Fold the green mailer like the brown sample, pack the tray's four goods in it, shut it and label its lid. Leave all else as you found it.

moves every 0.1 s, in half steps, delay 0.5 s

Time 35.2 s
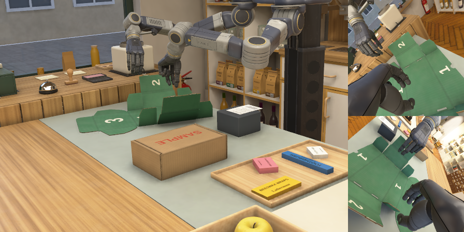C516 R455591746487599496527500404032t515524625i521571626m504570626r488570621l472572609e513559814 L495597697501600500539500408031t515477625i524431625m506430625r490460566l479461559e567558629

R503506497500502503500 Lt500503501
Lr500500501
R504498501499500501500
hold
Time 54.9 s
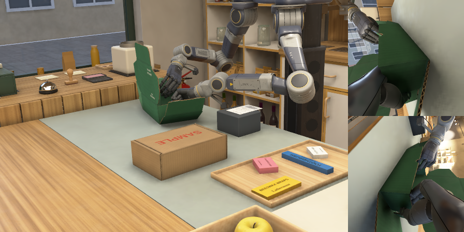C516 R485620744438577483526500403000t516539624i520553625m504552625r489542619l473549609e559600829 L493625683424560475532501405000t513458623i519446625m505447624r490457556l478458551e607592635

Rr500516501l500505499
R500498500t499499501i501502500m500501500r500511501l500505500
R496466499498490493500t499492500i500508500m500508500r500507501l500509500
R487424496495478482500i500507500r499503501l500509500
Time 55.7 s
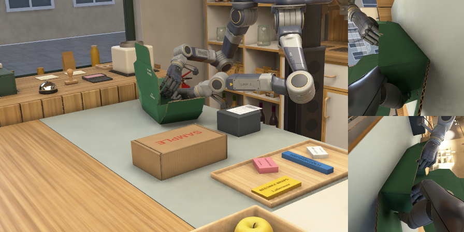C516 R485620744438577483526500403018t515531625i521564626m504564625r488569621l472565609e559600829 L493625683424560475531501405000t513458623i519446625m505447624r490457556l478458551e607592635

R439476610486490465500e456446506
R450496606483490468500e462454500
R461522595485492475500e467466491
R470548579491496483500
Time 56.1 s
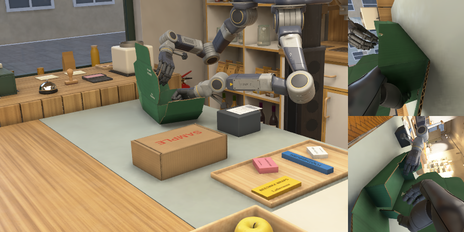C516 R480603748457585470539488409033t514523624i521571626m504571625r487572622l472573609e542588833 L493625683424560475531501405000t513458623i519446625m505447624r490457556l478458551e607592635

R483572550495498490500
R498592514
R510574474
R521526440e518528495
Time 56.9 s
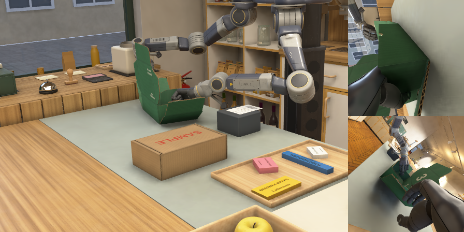C516 R464612781492587451540458419033t514523624i521571626m504571625r488571622l472573609e528576830 L493625683424560475531501405000t513458623i519446625m505447624r490457556l478458551e607592635

R531478417505504515500e512520493
R531488417508504518500e511518491
R530504424511506518500e508514491
R526526437517508511500e501508490
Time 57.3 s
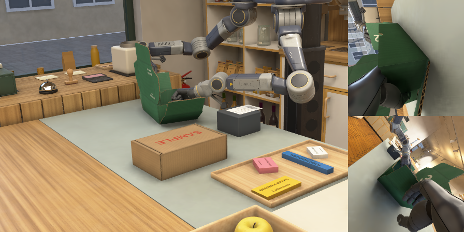C516 R469611766489587453541460418033t514523624i521571626m504571625r488571622l472573609e533582829 L493625683424560475531501405000t513458623i519446625m505447624r490457556l478458551e607592635

R521542454524510503500e493500490
R513556471531512499500i501509502e481490491
R505560486537512499500i501509502 L504524496497502503500
R503560494537512499500i501505501
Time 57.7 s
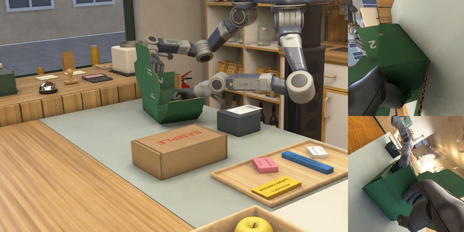C516 R475606748478587457543469415033t514523624i521571626m504571625r488571622l472573609e535586828 L493625683424560476531501405000t513458623i519446625m505447624r490457556l478458551e607592635

R501556496534510499500
R498548496531508499500i501499500
R499530499521506501500t501505500i500498499r500495500l500495500
R499512501i500497499
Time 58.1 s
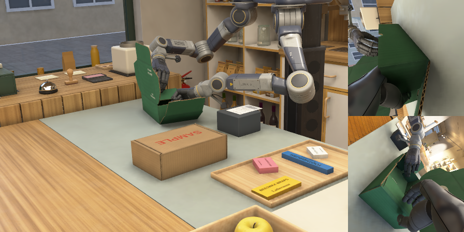C516 R479614739471592474537486408033t514523624i520570625m504571625r488571622l472573609e534585827 L493625683424560475532501405000t513458623i519446625m505447624r490457556l478458551e607592635

R499504504503500500500r500495500l500495500
Rt500504500i499500500r500499500l500495500
R499500504t500504500l500495500
R499500507l500495500
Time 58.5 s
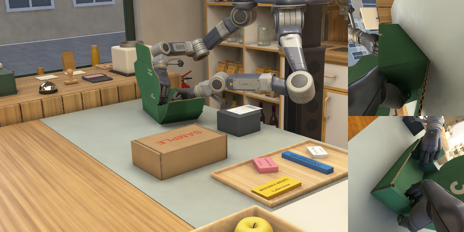C516 R479626738471596501530510405036t514523624i521575626m504572625r488571622l472573609e528582823 L493625683424560475532501405000t513458623i519446625m505447624r490457556l478458551e607592635

R497500509494500497500t500499500
R496500510483496495500t501511496i500491498m500495498r500496499l500505500
R496498513476494491500t502525490i500484496m500491497r500495498
R496498513470492488500t504534484i500479494m500488496r500494498
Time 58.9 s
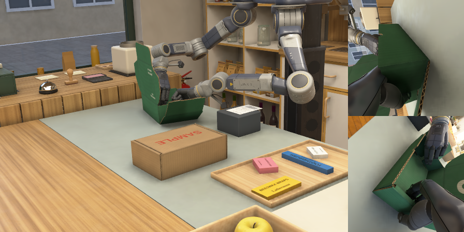C516 R479627739471596505529514405030t515528624i521573625m504572625r488568622l472568609e527581822 L493625683424560475532501405000t513458623i519446625m505447624r490457556l478458551e607592635

R493498513467492488500t504531486r500493498
R495494511466492490500t504527488i499481495m500489497e518518501
R499492507467490491500i499484495m500491497r501493498l500499500
R500494503470490494500t503520490i499487496r501497499l500497500
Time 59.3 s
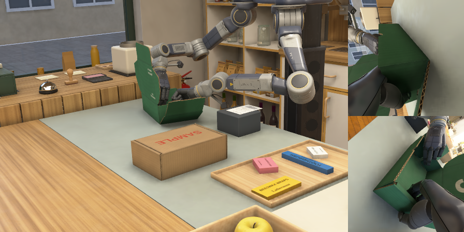C516 R479627739473596499531508405028t515531624i521574625m504573626r488569622l472564609e529583823 L493625683424560475532501405000t513458623i519446625m505447624r490457556l478458551e607592635

R499490504473494497500t503523489i500489497m500496499r500498500
Rt502525487i500491498m500498500r500500501
Rt502527486
R499490504489496498500
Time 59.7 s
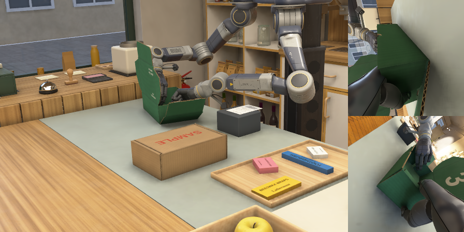C516 R478627742482595475536483408004t516545619i521563623m504564623r487565621l472569609e534588824 L493625683424560476531501405000t514458623i519446625m505447624r490457556l478458551e607592635

Rt501527486r500497499
R500490506
R502494504500500503500
R504504498519506515500
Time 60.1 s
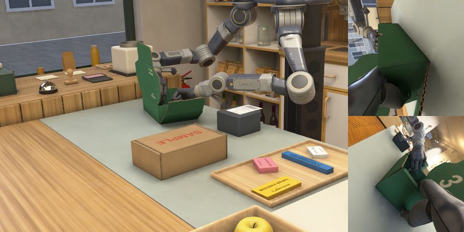C516 R478627741485592464538472412006t517540622i520561623m504561623r488562621l472566609e536590823 L493625683424560475532501405000t514458623i519446625m505447624r490457556l478458551e607593636

R507508493525508520500t501527486i500489497m501495498l500497500
R507508490520506516500t501525487i500487496m501493497r500496499e498492511
R504506493510504510500t501524488m501492497
R504504496497500500500
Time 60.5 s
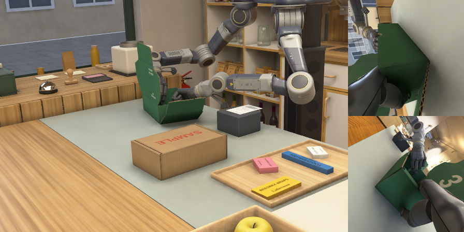C516 R478627741484592465538473411006t517540622i520561623m504561623r488562621l472566609e536590823 L493625683424560475532501405000t514458623i519446625m505447624r490457556l478458551e607593636

R500498500484494491500t501525487m500493498r501496499
R499490504471488484500
R499486504473488485500t501526487m500492497l501497499
R499490501486494492500
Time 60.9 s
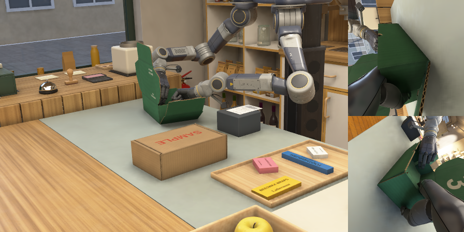C516 R478628742470594483535494406004t516543621i521561623m504562623r487562621l472564610e536588826 L493625683424560475532501405000t514458623i519446625m505447624r490457556l478458551e607593636

hold
hold
hold
R501498501496500504500t500521491i499492498m500495498l500498500
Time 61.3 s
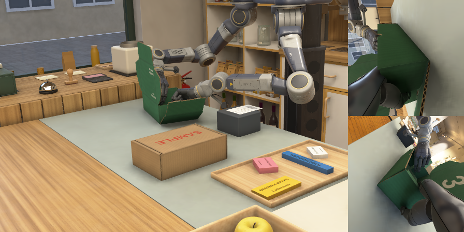C516 R478627742479593469539478410004t516542622i521561624m504561624r488562621l472565610e537590825 L493625683424560475532501405000t514458623i519446625m505447624r490457556l478458551e607593636

R503506500502504513500t499515493i500496499m500497498r500498499
R503514500505506518500t498511496i500497500m500497499
R504520498504506523500t498508497i500498499m500497498
R504530498502504524500t498505499i500498500
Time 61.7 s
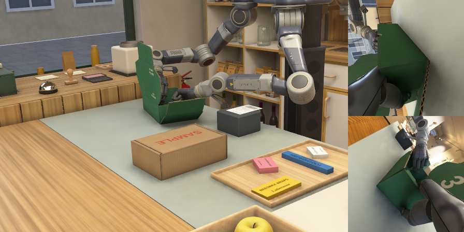C516 R478627741480593468539477411004t516541622i521561623m504561624r488561621l473564609e536590824 L493625683424560475532501405000t514458623i519446625m505447624r490457556l478458551e607593636

R503536500499504527500t499503499r500498499l502497499
R504538501501502523500t502506498i500497499m500499500r500499500l501498499 L501522496
R504538501502500516500m500498500
Rt501506498r500499500l500499500
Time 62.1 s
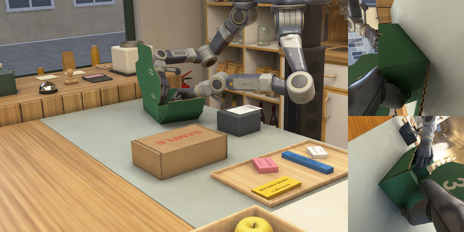C516 R478628742469591472538485409004t515543622i521562625m504562624r488563621l472564610e539591825 L493625683424560475532501405000t514458623i519446625m505447624r490457556l478458551e607593636

R504538501i500498499
Rt501505499
L499502499500500500500
Rt501505498
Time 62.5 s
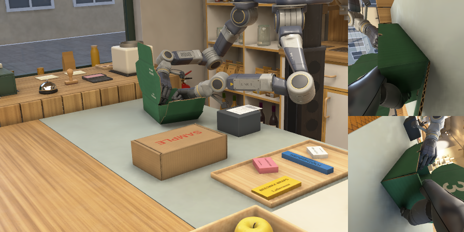C516 R478628741458587473536489408006t515541623i521562624m504563624r488563621l472564609e545595826 L493625683424560475532501405000t514458623i519446625m505447624r490457556l478458551e607593636

Ri499498500
hold
hold
hold
L499500501
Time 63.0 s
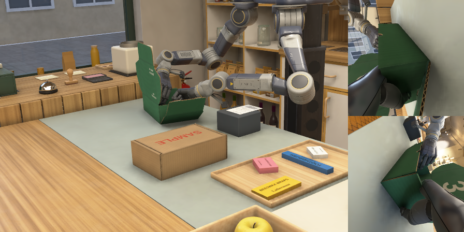C516 R478628741459587473536488408006t515542623i521562624m504563624r488563622l472564610e545595826 L494625683425562475532500405000t514458623i519446625m505447624r490457556l478458551e606593636

hold
hold
L500502500
Lt505472486m500515492
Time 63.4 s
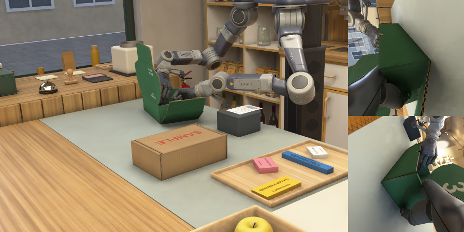C516 R478628741459587473536488408006t515541623i521562625m504563624r488563622l472564610e545595826 L493625683424560475532501405000t514458623i519446625m505447624r490457556l478458551e607593636

R504526498 Lt502486495i501509497m500507497
R507510496 Lt500501500i500499500m499500500
R507504496 Lt500501500i499498500m499498500
R507504496 L501500499t500499500i499501500m500501500
Rm500499500l500498500 L505470494507504487500t500500499i499500500m500500499
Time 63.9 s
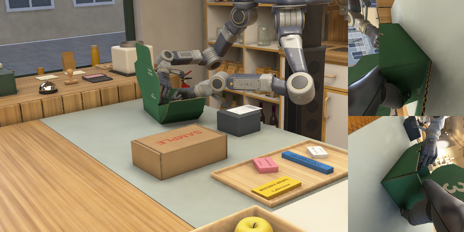C516 R478628741459587473536488408006t516541623i520562625m504563624r488563622l472564610e545595826 L493624683424560475532501405000t514458623i519446625m505447624r490457556l478458551e607593636

Rt499505498 L510426490517506467500t500502500i499497500m500497500
L512396487525508455500t500513500i500486500m500486500r500501502l500500502
L517388488527508454500t501520500i503484500m501481500r500502506l501502505
L524390468527508459500t501515501i503488500m501487501r500501504l501503505
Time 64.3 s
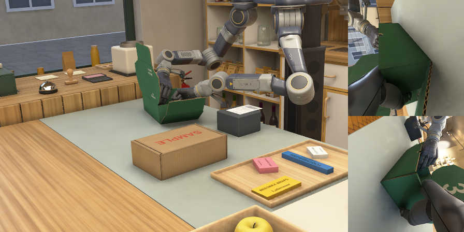C516 R478628741457586473537490408006t517541623i520562625m504562624r488563621l473564610e545595826 L493625684424560475532501405001t514460623i519444626m505445625r490457556l478458551e607593636

L532398440527508465500t501507500i504495499m501495500r500501507l500501504
Rt498505498 L528430447520506478500t500500501l500500502
L513472474i502500500r500501505l500500502
Lr500500502
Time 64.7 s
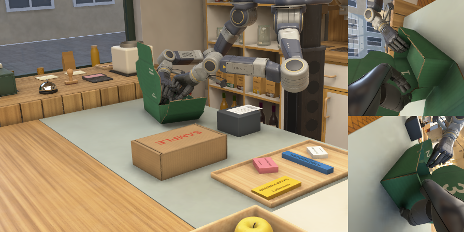C516 R478628741456586473537490408007t517541623i520562625m504562625r488563621l473563610e546596826 L496609682441580488528506404014t514467624i519437626m505438625r490458557l478458552e599579625

L500502500r500500501l500500502
Lr500500501
Ll501500501
hold
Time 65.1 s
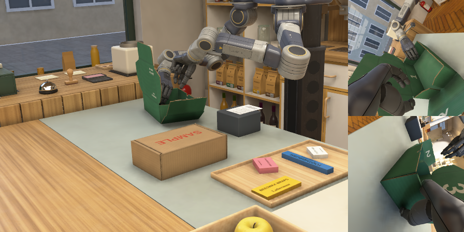C516 R479628741456586473537490408007t516541623i520562625m504562625r488563621l473563610e546596826 L502591673459591504526516405034t515478624i523429625m506429625r490459564l478460557e596567620

Rm500498499
L503500500l500501501
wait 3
Lt500502500i500497500m500499500
Lt500511502i500487502m500492502r500501505l501500502
Lt500523501i499475501m500480502r499495532l502504516
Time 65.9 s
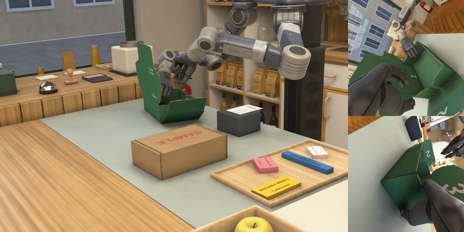C516 R479628741456586473537490408006t516541623i520562625m504562625r488563621l473563610e546596826 L502591673459591504526516405033t515477625i524429626m506429625r490460566l479461559e596567620

Lt500529499i497474499m499477502r497466553l499486541
Lt500525497i497478497m498474499r497443549l493453545
Lm498482498r499439524l492438528
Rl499498499 Lr500468505l494452506
Lr500484498l498473493
L501500499t500499500i500503501m500501500r500498499l500497499
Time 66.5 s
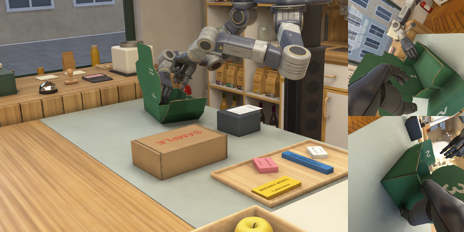C516 R479628741456586473537490408006t516541623i520562625m504562625r488563621l473563610e546596826 L502591673459591504526516405063t515492626i523411628m506416627r489461585l480464569e597567620

Rl500499500 L504502490504502498500t500491501i500513501m500510500r500507499l501510504
L506502476513504498500t500484501i500515501m500512500r500510499
Rt498505499 L509502467516506498500t500485501i500512500m500511500r500511500l500512502
L510504466516504498500t500488500i500510500m500512500r500511500l500511500
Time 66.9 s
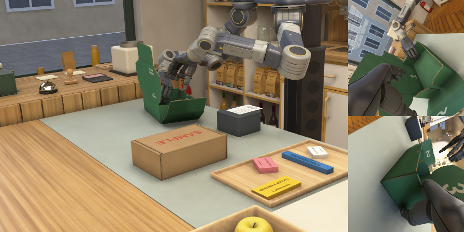C516 R479628741456586473537490408006t516541623i520562625m504562624r488563621l472563610e546596826 L502591673459591504526516405096t515511623i521395624m504395626r488400623l472404607e597567620

L510504466514504497500t500488500i500511500m500512500r500512500l500510499e510512504
Rt498506498 L512506467513504498500t500487500i500511500m500512500r500512500l500509500e509508503
L510506469511504500500t500488500i500511500m500512500r500512500e506508503
L510506469510504498500t500490500i500507500m500512500r500510500l500504500
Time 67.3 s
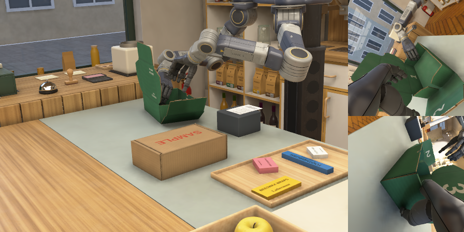C516 R479628741456586473537490408006t516541623i520562625m504562624r488563621l472563610e546596826 L503591669460591511524522405079t515500624i521408626m504404625r488406622l473411609e598569620

L510506469510502498500t500498500i500506500m500505500r500505500
L510506469510502498500t500497500i500504500m500505500r500503500
L510508469507502498500t500498499m500501499
L510510469504502498500t500500499m500501500
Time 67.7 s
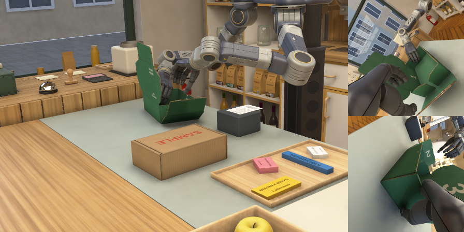C516 R479628741456586473537490408006t516541623i520562625m504562624r488563621l472563610e546596826 L505593662462590522521531408051t515486625i521421626m504418626r488420622l473424609e600572622

L510510471504502498500t500496499i500503499m500502499
L510510471t501490499i500506499m500503500e501496499
L512520470t500501501i501500500m500500501e504498498
L513534468500500500500t500502501m500500501e503506503
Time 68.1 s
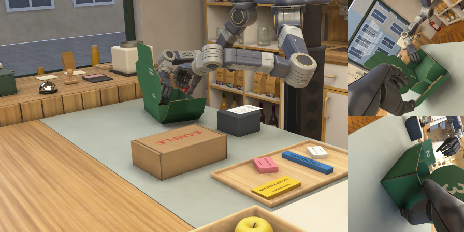C516 R479628741456586473537490408006t516541623i520562625m504562625r488563621l472563610e546596826 L507594655463588529520538410037t515480625i521428626m504427626r488427622l473427609e602574623

L506562481i500496500e500520511
L500590500t500501500e496532519
L491574533
L481530564
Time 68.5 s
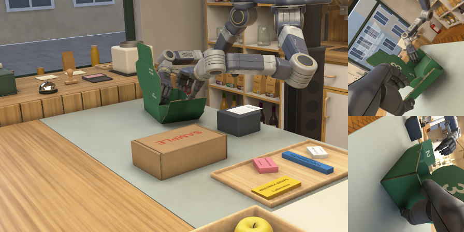C516 R479628741456586473537490408006t516541623i520562625m504562625r488563621l472563610e546596826 L509596649464588532519540411027t515473623i521432625m504430625r488428622l473427609e602575623

L476488579497500503500m500500499
L476462579495500509500e493500502
L479458579490498510500e493494496
L477470583489496509500e487496499
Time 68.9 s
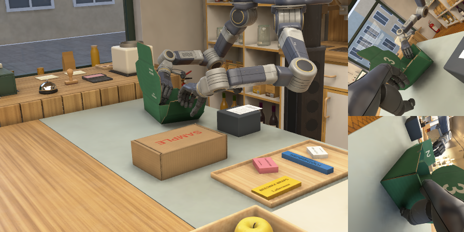C516 R479628741456586473537490408006t516541623i520562625m504562625r488563621l472563610e546596826 L510612646464588532519541411034t515477624i521429625m504429626r488428622l473427609e603579625

L476484584486496509500e482498502
L477494580482496511500e479498502
L482512569480492503500m500499501e474492498
L488532557480490495500i500498501e466482495
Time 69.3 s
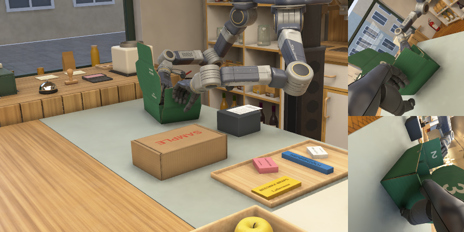C516 R479628741456586473537490408006t516541623i520562625m504562625r488563621l472563610e546596826 L504609663461587530518539410033t515477624i521429625m504429625r488428622l473427609e601582627

L493546540478490485500i501492503
L496554521474488478500i501489503
L499556510472488477500i501493502
Rt499507498 L499556507474490478500
